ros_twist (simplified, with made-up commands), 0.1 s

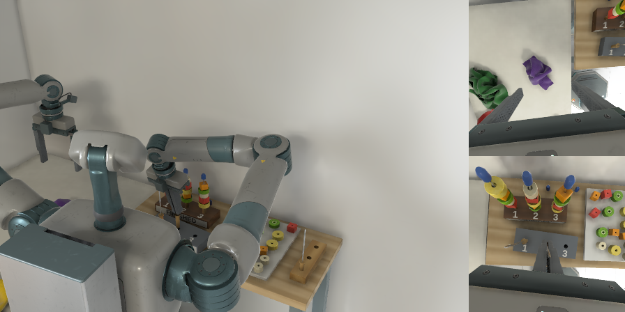R 521 113 109, 26 -4 -97, -16 -99 0, 3. L 447 495 229, 0 0 -100, 0 -100 0, 128. Base. Camera -693 -616 1090, 80 35 -49, 40 -91 1

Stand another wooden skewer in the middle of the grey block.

right_twist: {linear: {x: 0.001, y: 0.000, z: -0.052}, angular: {x: 0.00, y: 0.00, z: 0.00}}
right_gripper: {position: 0.000}
left_twist: {linear: {x: 0.000, y: 0.000, z: 0.000}, angular: {x: 0.00, y: 0.00, z: 0.00}}
left_gripper: {position: 0.128}
cmd_vel: {linear: {x: 0.000, y: 0.000}, angular: {z: 0.00}}
